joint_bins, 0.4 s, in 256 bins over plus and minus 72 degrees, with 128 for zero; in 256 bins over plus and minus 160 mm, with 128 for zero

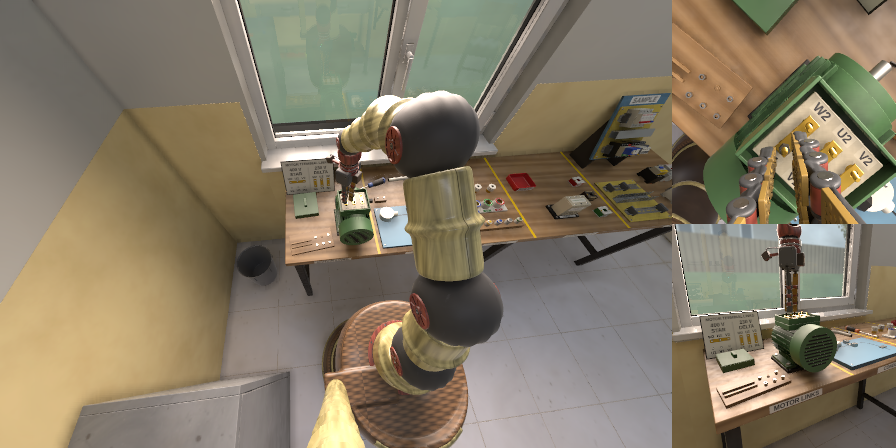R joints -8 16 27 91 0 46 139, 599 79 221, -1 0 -100, 76 -65 0, 14. Torso joints 254. Camera 46 185 950, 51 -6 -86, -11 -99 0

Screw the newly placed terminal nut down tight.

128 128 128 128 128 128 114 27 128
